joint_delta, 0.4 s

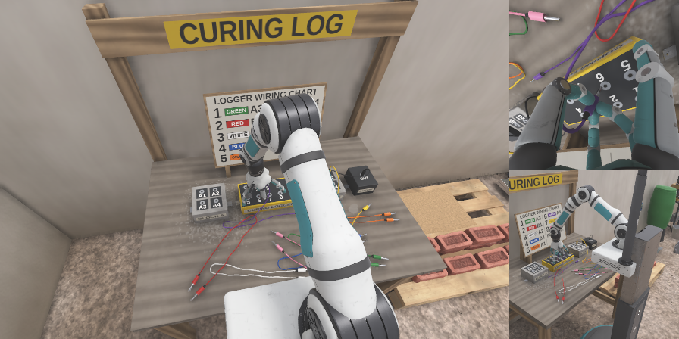R joints -8 53 95 -19 34 20, 609 32 108, 1 -18 -98, 100 7 0, 9, tips 0 -12 132, 89 -29 145, 5 10 132, -9 11 132, -89 -29 145. Torso joints 884. Base. Camera 19 173 976, 63 -12 -76, -18 -98 0

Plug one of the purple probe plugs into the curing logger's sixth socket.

R502528474511493489491t500507494i500500500m499499499r504494496l500500500 B500500500
